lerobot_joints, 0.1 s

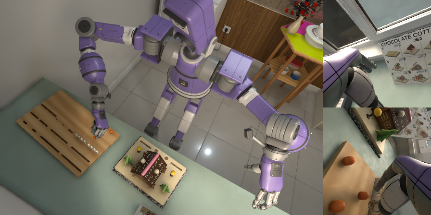R joints 110 77 -120 123 19 -22 12, 463 -255 60, 53 -22 -82, 39 92 0, 10, tips 15 29 124, 15 65 126, 7 44 74, -10 40 66. L joints 100 69 -31 109 62 -115 50, 463 399 396, 0 0 -100, -86 -50 0, 96, tips 15 12 123, 21 -106 124, 4 -106 125, -13 -107 122. Torso joints 435. Base. Camera 802 145 1057, -55 -16 -82, -47 87 14
{"right_j1.pos": 109.7, "right_j2.pos": 77.0, "right_j3.pos": -119.7, "right_j4.pos": 122.6, "right_j5.pos": 19.1, "right_j6.pos": -21.6, "right_j7.pos": 12.1, "right_grip.pos": 11, "right_thumb_x.pos": 15.0, "right_thumb_y.pos": 28.9, "right_thumb_z.pos": 124.3, "right_index_x.pos": 15.4, "right_index_y.pos": 65.0, "right_index_z.pos": 125.6, "right_middle_x.pos": 6.7, "right_middle_y.pos": 43.5, "right_middle_z.pos": 73.6, "right_ring_x.pos": -10.0, "right_ring_y.pos": 40.2, "right_ring_z.pos": 65.9, "left_j1.pos": 100.2, "left_j2.pos": 68.5, "left_j3.pos": -31.4, "left_j4.pos": 109.4, "left_j5.pos": 62.0, "left_j6.pos": -114.6, "left_j7.pos": 49.8, "left_grip.pos": 100, "left_thumb_x.pos": 15.1, "left_thumb_y.pos": 12.0, "left_thumb_z.pos": 123.1, "left_index_x.pos": 21.1, "left_index_y.pos": -105.7, "left_index_z.pos": 124.2, "left_middle_x.pos": 4.0, "left_middle_y.pos": -106.2, "left_middle_z.pos": 125.3, "left_ring_x.pos": -12.5, "left_ring_y.pos": -106.9, "left_ring_z.pos": 121.5, "t1.pos": 434.9, "forward.pos": 0.0, "left.pos": 0.0, "turn_left.pos": 0.0}

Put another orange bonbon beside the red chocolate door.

{"right_j1.pos": 105.7, "right_j2.pos": 75.9, "right_j3.pos": -117.7, "right_j4.pos": 120.9, "right_j5.pos": 14.6, "right_j6.pos": -20.9, "right_j7.pos": 15.6, "right_grip.pos": 10, "right_thumb_x.pos": 15.7, "right_thumb_y.pos": 28.9, "right_thumb_z.pos": 125.0, "right_index_x.pos": 15.4, "right_index_y.pos": 64.7, "right_index_z.pos": 125.6, "right_middle_x.pos": 6.6, "right_middle_y.pos": 43.8, "right_middle_z.pos": 73.4, "right_ring_x.pos": -9.9, "right_ring_y.pos": 40.2, "right_ring_z.pos": 66.0, "left_j1.pos": 100.2, "left_j2.pos": 68.5, "left_j3.pos": -31.4, "left_j4.pos": 109.4, "left_j5.pos": 62.0, "left_j6.pos": -114.6, "left_j7.pos": 49.8, "left_grip.pos": 100, "left_thumb_x.pos": 15.1, "left_thumb_y.pos": 12.0, "left_thumb_z.pos": 123.1, "left_index_x.pos": 21.1, "left_index_y.pos": -105.7, "left_index_z.pos": 124.2, "left_middle_x.pos": 4.0, "left_middle_y.pos": -106.2, "left_middle_z.pos": 125.3, "left_ring_x.pos": -12.5, "left_ring_y.pos": -106.9, "left_ring_z.pos": 121.5, "t1.pos": 434.9, "forward.pos": 0.0, "left.pos": 0.0, "turn_left.pos": 0.0}
